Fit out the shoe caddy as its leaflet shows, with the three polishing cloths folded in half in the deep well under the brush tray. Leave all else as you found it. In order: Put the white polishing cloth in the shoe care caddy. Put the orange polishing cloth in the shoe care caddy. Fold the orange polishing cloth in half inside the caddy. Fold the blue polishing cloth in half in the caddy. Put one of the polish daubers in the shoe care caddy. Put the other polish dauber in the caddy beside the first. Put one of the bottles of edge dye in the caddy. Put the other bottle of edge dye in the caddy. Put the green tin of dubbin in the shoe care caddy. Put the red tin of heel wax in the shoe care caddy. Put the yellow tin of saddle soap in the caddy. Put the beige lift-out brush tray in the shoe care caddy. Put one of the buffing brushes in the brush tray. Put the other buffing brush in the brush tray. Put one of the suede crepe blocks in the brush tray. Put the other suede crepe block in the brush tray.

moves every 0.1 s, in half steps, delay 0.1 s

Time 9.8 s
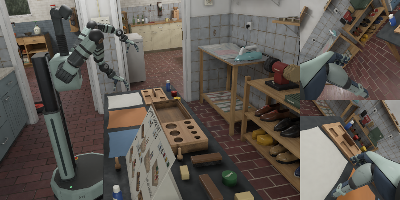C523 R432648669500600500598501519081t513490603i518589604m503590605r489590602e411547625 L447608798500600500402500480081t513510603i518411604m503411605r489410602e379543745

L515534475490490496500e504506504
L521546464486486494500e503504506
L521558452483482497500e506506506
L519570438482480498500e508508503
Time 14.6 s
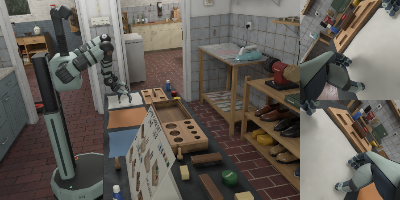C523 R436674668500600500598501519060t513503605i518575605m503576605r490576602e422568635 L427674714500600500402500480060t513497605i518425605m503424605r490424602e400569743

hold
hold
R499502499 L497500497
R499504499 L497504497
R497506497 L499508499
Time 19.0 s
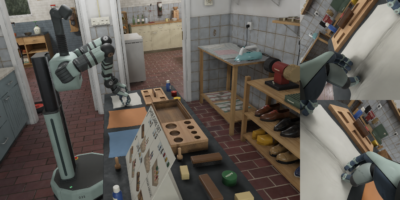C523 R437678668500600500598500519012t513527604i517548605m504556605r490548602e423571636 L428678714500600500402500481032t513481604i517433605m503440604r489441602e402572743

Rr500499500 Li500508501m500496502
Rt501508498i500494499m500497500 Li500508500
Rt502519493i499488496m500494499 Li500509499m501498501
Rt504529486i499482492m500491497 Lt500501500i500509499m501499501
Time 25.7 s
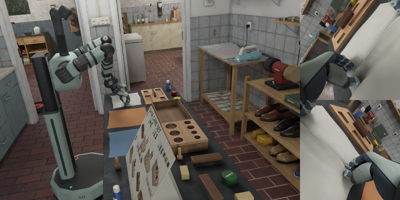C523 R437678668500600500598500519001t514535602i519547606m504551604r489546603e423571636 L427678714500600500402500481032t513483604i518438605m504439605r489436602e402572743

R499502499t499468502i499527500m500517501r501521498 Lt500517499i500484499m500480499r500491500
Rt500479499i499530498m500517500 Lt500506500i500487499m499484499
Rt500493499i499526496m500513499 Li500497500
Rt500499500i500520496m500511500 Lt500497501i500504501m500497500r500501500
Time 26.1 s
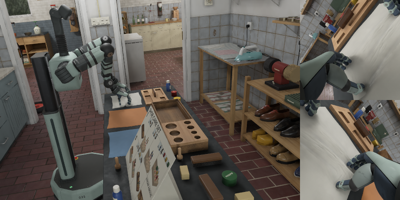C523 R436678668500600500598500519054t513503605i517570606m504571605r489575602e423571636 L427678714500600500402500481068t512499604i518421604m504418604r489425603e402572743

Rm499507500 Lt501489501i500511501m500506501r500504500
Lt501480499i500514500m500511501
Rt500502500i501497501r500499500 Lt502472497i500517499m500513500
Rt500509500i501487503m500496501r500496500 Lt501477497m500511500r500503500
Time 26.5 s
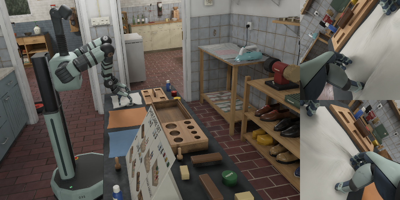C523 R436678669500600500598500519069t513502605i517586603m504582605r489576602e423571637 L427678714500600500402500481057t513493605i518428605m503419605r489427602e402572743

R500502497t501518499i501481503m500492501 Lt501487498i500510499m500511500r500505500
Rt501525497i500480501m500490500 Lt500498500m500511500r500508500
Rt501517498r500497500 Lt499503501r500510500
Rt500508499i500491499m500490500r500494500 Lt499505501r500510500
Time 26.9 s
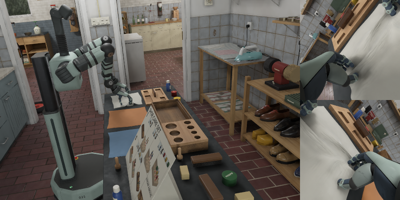C523 R437678669500600500598500519045t513516604i518570606m504578605r489572602e423571637 L428678714501600500402501481024t514472602i518442604m503429605r489432603e402572743

Rt499486501i500502500r500498500 Lt499505501i500500501m500506500
Rt499481502i500508501m500498501r500503500 Lt500505501i500499501r500505500
Rt499480501i500515500m499502500r500508500 Lt500504501
Ri500514499m499502500
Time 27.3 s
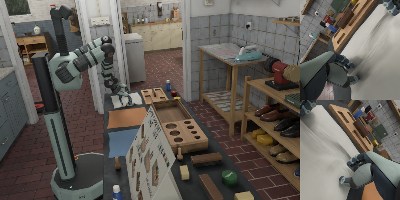C523 R437678668500600500598500519042t513515604i518567605m504573605r489569602e423571637 L428678714501600500402501481027t513477604i518443605m503432605r489442603e402572743

Rt500494500i500512499m499502500
Ri500503500 Lt500502500i500499500
Ri500498500m500502501
Ri500497500
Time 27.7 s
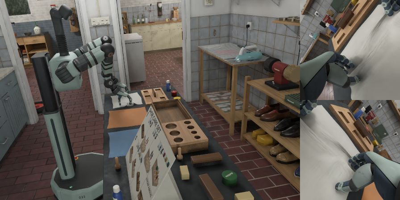C523 R436678669500600500598500519061t512503605i518579605m503575605r489576602e423571637 L428678714501600500402501481029t513480604i518442605m503433605r489444603e402572743

Ri500497500
Rm500501501
R499500499t500503500i500496500m500496500r500496500 L496500498t500502500i500498500m500502500r500499500
R499498499t500504500i500494500r500495500 L496498498t500507501i500493501m500500501r500493500
R497496497t500504500 L496494498t500510500i500489500m500497500r500490500
R497490497t500503500i500498500m500499500r500496500e503498489 L496488498t500510500i500489500m500496500r500490500
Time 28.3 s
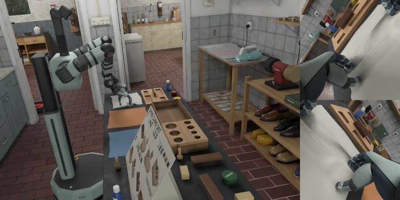C523 R436678668500600500598500519054t512505605i517572605m504572605r489572602e423571636 L427678714500600500402500481035t513483604i518438605m503433605r489440603e402572743

R499486499t501514499i500493500m500496500r500495500 L499486499i500493500r500491499
R500488500t500501500i500499500m500499500r500501500 L500488497
R504490502t500507500i500494500m500496500r500498500 L501490499
R507494502t500494500i500503500m500501500r500502500 L503492500
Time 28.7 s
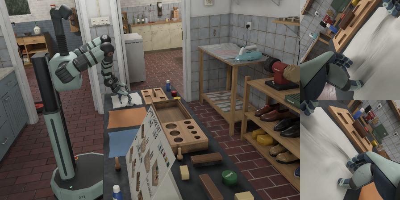C523 R436676668500600500598500519044t513513605i517568605m504570605r489569602e423569635 L427676714500600500402500480049t513491604i518429605m503430605r489430602e401570743

R510496502t500496500r500501500 L504496499
R510496502r500502500 L503496497
R510496502 L503496497
R510496502 L503496497
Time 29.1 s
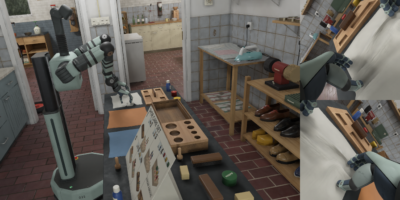C523 R439675669500600500598501519049t513509605i517570605m504570605r489571602e423569634 L429675714500600500402500481050t513492604i518429606m503430605r489429602e401569743

R508498503 L503498497
R506498503 L501498499
hold
R500498500
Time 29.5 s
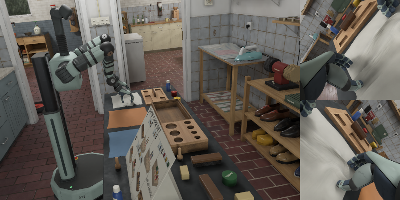C523 R441674670500600500598501519050t513508605i517570605m504571605r489571602e423568633 L429674714500600500402500481050t513492604i518429606m503430605r489429602e401569743

hold
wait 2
R499502499500500497500t500502500i500498500m500498500r500498500 Lt500497500i500502500m500502500r500502500
R500504500t500504500m500499500r500497500 L496502498500500497500t500496500i500501500m500501500r500503500
R500506500502500496500t501513499i500493500m500497500 L494506497502500496500t500489500i500505500m500503500
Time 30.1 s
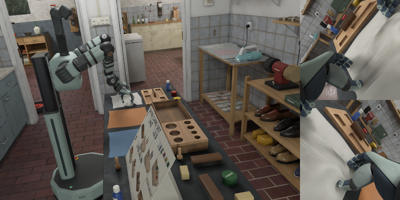C523 R441675670501600500598499519048t513509605i517570605m504570605r489570602e423569633 L429674714500600500402500480048t513491604i518430606m503430605r489430602e401569743

R501506499502500496500t500501500i500499500m499500500 L494508497502500496500t500499500i500502500m500502500
R501506499502500496500t500509499i500494500m500496500 L496508498t500495500i500503500m500502500
R500508500t499495500i500502500m500499500 L497508500500500497500t500504500i500500499
R499510499 L497510500i500499500
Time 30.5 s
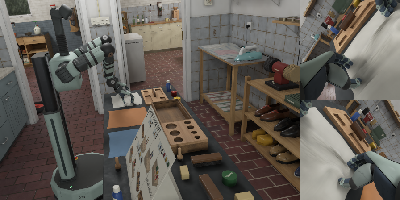C523 R442676670503600501598497519037t513516604i517565605m503568605r489568602e424570634 L429676713503600501402503481040t513485604i518433606m503432605r489432602e402571742

R499510499 L499510499i500499500
R499508499 L499506499
L499504499
hold
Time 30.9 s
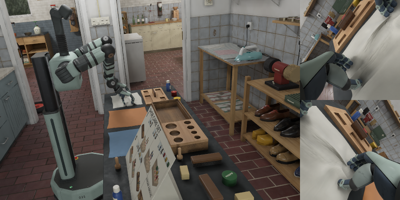C523 R442678670504600501598496519043t512512604i517568605m503567605r489568602e424572635 L429678713503600501402504481043t513488604i518432605m503433605r489432602e403572742

R497504500m500502500
Lt500502501
Rt501498501m500502501
Rt501501501i500499500m500499501r500498500 Lt500499501i500502500m500502500r500502500
R500504500t501504500i500495500m500496500r500495500 L500504500t500495500i500505500m500505500r500505500
R503504500t501505500m500495500 L503504500m500505500
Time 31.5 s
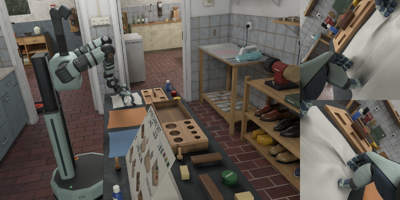C523 R442678670503600501598497519042t512512605i517568605m503567605r489567602e424572635 L429678713503600501402503481042t512488605i518433605m503433605r489433602e403572742

R504504499i500495500m500495500r500495500 L506504500i500505500m500505500r500505500
R506504500t501500500i500495500m500495500r500495500 L507504502t501500500i500505500m500505500r500505500
R508504500i500495500m500495500r500495500 L507504502i500505500m500505500
R508504500i500495500m500495500r500495500 L510504502t501499500i500505500m500505500r500504500
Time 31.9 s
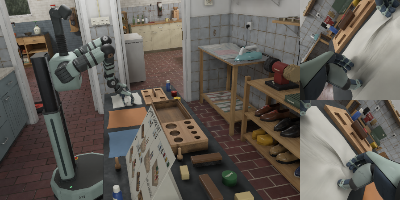C523 R443678670503600501598497519039t512510605i517562605m503562605r489561602e424572634 L430678713503600500402503481038t512490605i518439605m503440605r489439602e403572742

R507504502t501501500i500495500m500495500r500495500 L508502500t500499500i500505500m500505500r500504500
R507504502i500495500m500495500r500495500 L507502502t501499500i500505500m500505500r500504500
R507504499t501502500i500495500m500495500r500495500 L507502502i500505500m500505500r500504500
R507502499t501502500i500495500m500495500r500495500 L507502502t501498500i500505500m500505500r500504500
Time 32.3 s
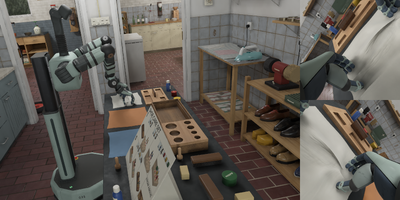C523 R444678670503600501598497519038t512505604i517556605m503556605r489556602e425572634 L431678714503600500402503481037t512494605i518444605m503445605r489443602e403572743

R507502502i500495500m500495500r500495500 L507502502t500498500i500506500m500505500r500504500
R507502502t500503500i500494500m500495500r500495500 L507502502i500506500m500505500r500504500
R506502500i500495500m500495500r500494500 L507502502i500506500m500505500r500504500
R506502500i500495500m500495500r500494500 L507502502i500506500m500505500r500504500
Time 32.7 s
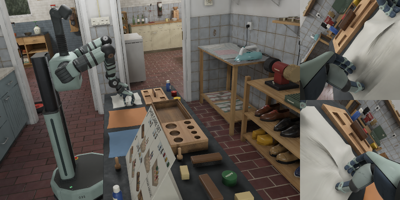C523 R446678671503600501598497519034t512503604i517549606m503549605r489549602e425572634 L432678714503600500402503481033t512498604i518451606m503452605r489448602e402572743

R506502500i500494500m500495500r500494500 L507502502i500506499m500505500r500504500
R506502500i500494500m500495500r500494500 L506502500i500506499m500505500r500504500
Ri500494499m500495500r500494500 Li500506499m500505500r500504500
Ri500494498m500495500 Lm500505500r500505500
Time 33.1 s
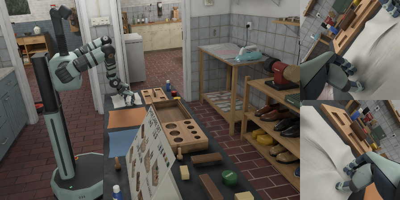C523 R447678671503600501598497519027t512504604i517543606m503544605r489542603e425572633 L434678714503600501402503481027t512497604i518458605m503458605r489453602e402572743

Rm500494499 Lt501489500m500502499r500506500
Rt501519499i500493498m500496498 L497502500t502474497i499509496m501506497r500507500
Rt502532494i499489494m501492495 Lt503462491i497515491m501511494
Rt504543488i498485491m501490494 Lt503460489i497515491m501511495
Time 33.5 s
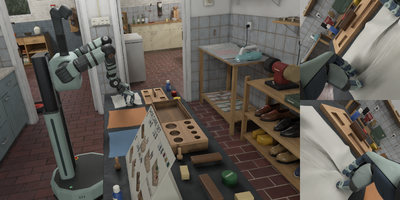C523 R447678671503600501598497519015t512508604i517534603m503539604r489539603e425572633 L434678714503600501402503481009t513486604i517467602m504462604r489460602e402572744

Rt504536488m501491496 Lt503469489
Lt503470489
Rt503531488 Lt503470488i498511493
Rt503532487 Lt503470488
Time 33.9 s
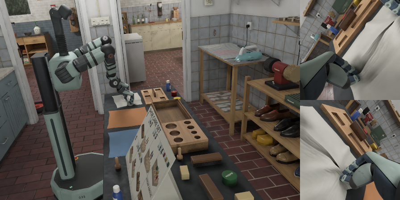C523 R447678671503600501598497520000t514521604i517532602m504535603r489539603e425572633 L433678714503600501402503481000t513479603i517467602m504468602r489462602e402572744

Lt503470488
R501502499t503532486 L503500500
R501498499 L503498500
R500492500t503532486 L501492499t503470487
R499484499 L501482499i498513492
R496476498t503532486 L499476499
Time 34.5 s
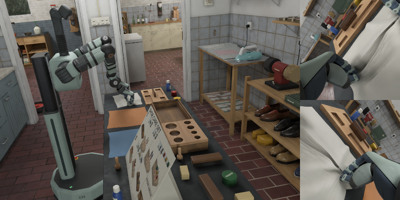C523 R447677671503600501598497519000t514522604i517533602m504535603r489539603e425571633 L434677715503600501402503481000t513477604i517466602m504468602r489462602e402572744

R494472500 L496472498
R496472498 L499472499
R497474497 L500472500e487484510
R499474499 L499474499
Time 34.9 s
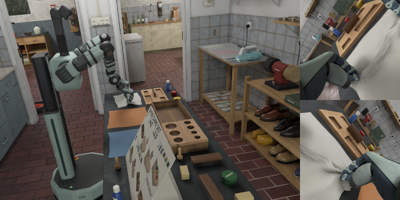C523 R447672671503600501598497519000t514522604i517534602m504535603r489539603e423567632 L434672714503600501402503481000t513477604i517466602m504468602r489462602e400567744

R497474500 L499474499
R496474498 L499474499
R496476498 L499476499
R497480500 L499480499
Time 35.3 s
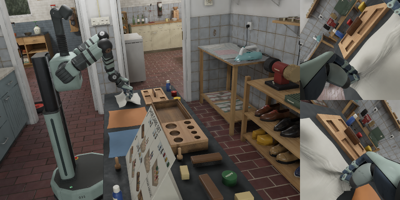C523 R446666671503600501598497519000t514522604i517534602m504535603r489539603e421562630 L434666715503600500402503481000t513477604i517466602m504468602r489462602e397563745

R497488500 L500486500
R499494499 L500494500
R499496499 L499496499
hold
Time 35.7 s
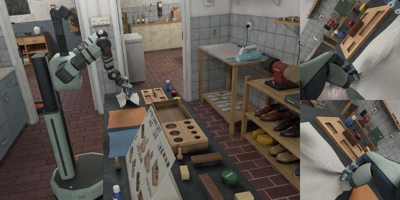C523 R446663671503600501598497519000t514523604i517534602m504535603r489539603e420560629 L434664715503600500402503481000t513477604i517466602m504468602r489462602e395560745

hold
hold
R499494499 L499494499
R499488499 L501488499
R497478500 L501478499
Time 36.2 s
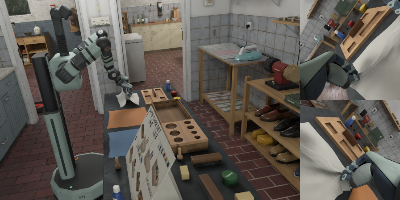C523 R446663671503600501598497519000t514523604i517534602m504535603r489539603e420560629 L434663715503600500402503481000t513477604i517466602m504468602r489462602e395560745

R497470500499500501500 L501470499501500501500
R499464499e493482479 L503464500500500503500
R499462499e494480476 L503462500
R499462499500500503500e488478478 L503460500
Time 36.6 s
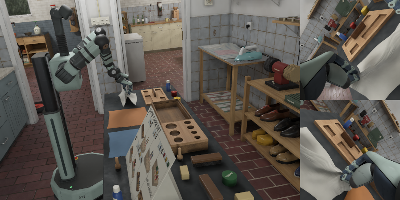C523 R446657671503600500598497519000t514523604i517534602m504535603r489539603e418556626 L435657715502600501402502481000t513477604i517466602m504468602r489462602e391556746

R499460499 L503460500
R499460499 L503460500500500503500
R499462499 L503462500
R499464499500500503500 L504464499
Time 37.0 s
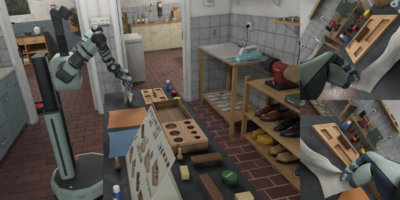C523 R446649671501600500598499519000t514523604i517534602m504535603r489539603e415550622 L436649715501600500402501481000t513477604i517466602m504468602r489462602e386550747

R499466499 L504466499
R499474499 L503474500
R497484500 L500484500500500503500
R497492500
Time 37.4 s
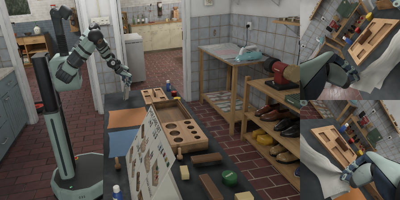C523 R446642671500600500598500519000t514523604i517534602m504535603r489539603e412546619 L437642715501600500402501481000t513477604i517466602m504468602r489462602e382547748

L497498500500500500500
hold
R499500499 L499498499
hold
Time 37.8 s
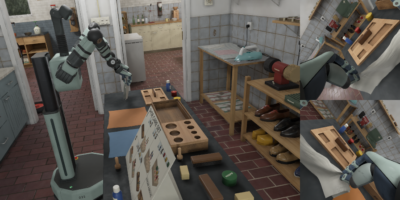C523 R446641671500600500598500519000t514523604i517534602m504535603r489539603e411546618 L437641715500600500402500481000t513477604i517466602m504468602r489462602e381546748

hold
hold
hold
hold
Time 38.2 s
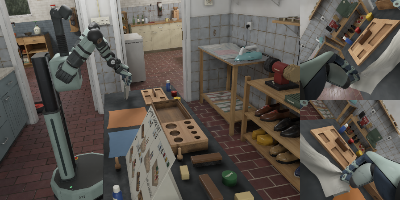C523 R446641671500600500598500519000t514523604i517534602m504535603r489539603e411546618 L438641715500600500402500481000t513477604i517466602m504468602r489462602e381546748

hold
hold
hold
hold
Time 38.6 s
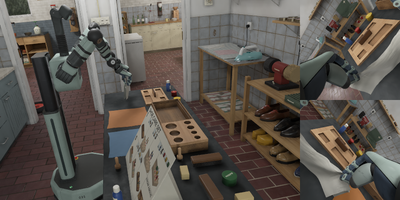C523 R446641671500600500598500519000t514523604i517534602m504535603r489539603e411546618 L438641715500600500402500481000t513477604i517466602m504468602r489462602e381546748

hold
hold
hold
hold
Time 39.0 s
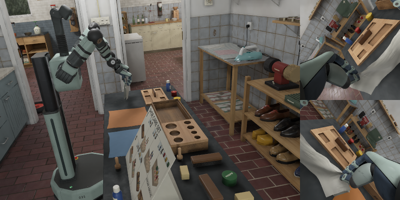C523 R446641671500600500598500519000t514523604i517534602m504535603r489539603e411546618 L438641715500600500402500481000t513477604i517466602m504468602r489462602e381546748

hold
hold
hold
B500499500
B501495500
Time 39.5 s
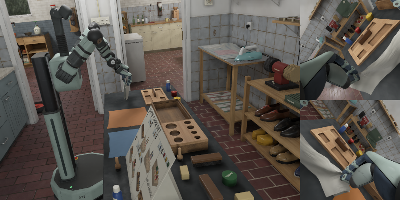C523 R446641671500600500598500519000t514523604i517534602m504535603r489539603e411546618 L438641715500600500402500481000t513477604i517466602m504468602r489462602e381546748

B502486500
B503477500
B504467500
B505459500
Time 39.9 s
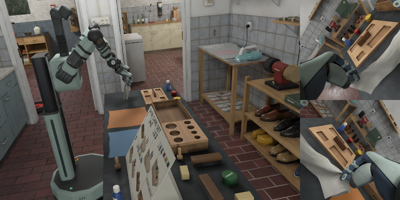C523 R448641667500600500598500519000t514523604i517534602m504535603r489539603e413546613 L439641711500600499402500480000t513477604i517466602m504468602r489462602e383546743

B506452500
B506447499
B507441499
B508438500
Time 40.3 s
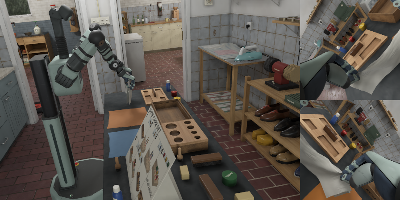C523 R454641646500600500598500519000t514523604i517534602m504535603r489539603e419546593 L446641690500600500402500481000t513477604i517466602m504468602r489462602e389546723

B508435500
B508433500
B508432500
B508434500
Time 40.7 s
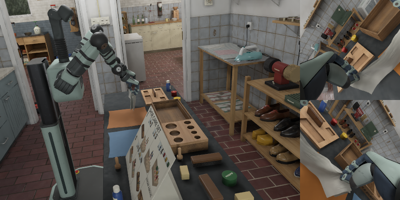C523 R463641619500600500598500519000t514523604i517534602m504535603r489539603e428546566 L455641663500600500402500481000t513477604i517466602m504468602r489462602e398546696

B508436499
B508440499
B507445500
B506451500
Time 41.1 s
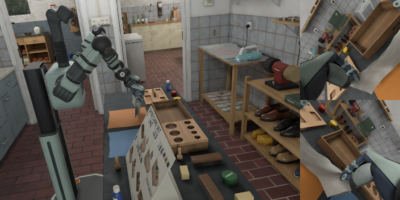C523 R472641591500600500598500519000t514523604i517534602m504535603r489539603e437546539 L464641635500600500402500481000t513477604i517466602m504468602r489462602e407546669

B505458500
B504465500
B503474500
B502482500
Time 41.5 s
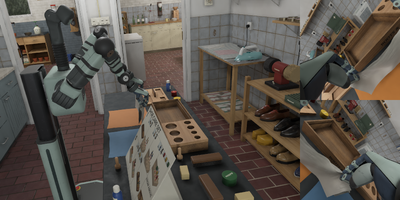C523 R478641572500600500598500519000t514523604i517534602m504535603r489539603e443546521 L470641616500600500402500481000t513477604i517466602m504468602r489462602e413546651

B501492500
hold
hold
B500500500
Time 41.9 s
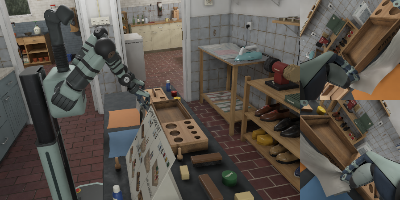C523 R480641568500600500598500519000t514523604i517534602m504535603r489539603e444546516 L471641612500600500402500481000t513477604i517466602m504468602r489462602e414546646

hold
hold
hold
hold
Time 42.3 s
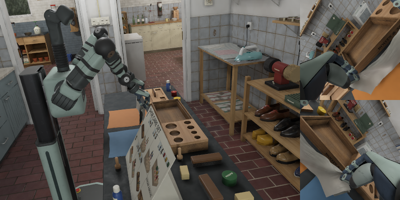C523 R480641568500600500598500519000t514523604i517534602m504535603r489539603e444546516 L471641612500600500402500481000t513477604i517466602m504468602r489462602e414546646

hold
hold
R501498501 L501498501
R506500503 L507500502
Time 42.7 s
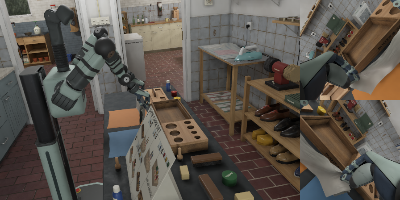C523 R480641568500600500598500519000t514523604i517534602m504535603r489539603e445546516 L471641613500600500402500481000t513477604i517466602m504468602r489462602e415546646

R511500503 L513502505
R517500506 L518502508
R521502510500502500500 L524500511500502500500
R527502513 L528500512
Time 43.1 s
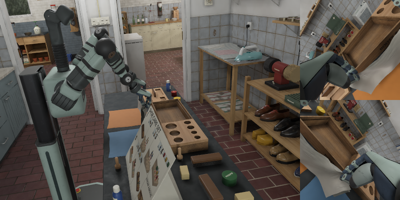C523 R482641569500600500598500519000t514523604i517534602m504535603r489539603e445547517 L473641614500600500402500481000t513477604i517466602m504468602r489462602e415548647

R528502515 L528502512
R527502513 L528504512
R527504511 L528504512499502499500
R527508508 L528508509
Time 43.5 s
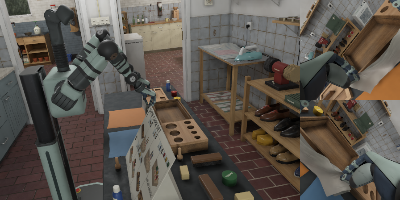C523 R488642573500600500598500518000t514523604i517534602m504535603r489539603e447549519 L481642617500600500402500482000t513477604i517466602m504468602r489462602e417550648

R528512506501502499500 L528512506
R528514504 L527514505
R527514502 L527514502
R525516503 L527514502
